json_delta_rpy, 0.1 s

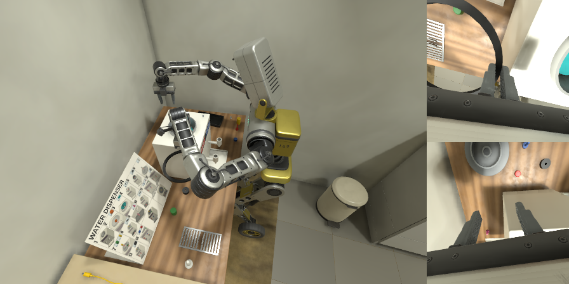R 583 -135 315, 0 -3 -100, -99 -17 0, 60. L 383 197 323, -2 0 -100, 8 -100 0, 10. Base. Camera 138 751 1066, 13 -64 -76, -98 -18 -1

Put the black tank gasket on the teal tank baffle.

{"right": {"position": {"x": 7.4, "y": -2.3, "z": -10.0}, "rotation": {"roll": 2.1, "pitch": 0.0, "yaw": -5.8}}, "left": {"position": {"x": 2.9, "y": -21.4, "z": 14.4}, "rotation": {"roll": 0.1, "pitch": 0.1, "yaw": -1.8}, "grip": 0.00}}
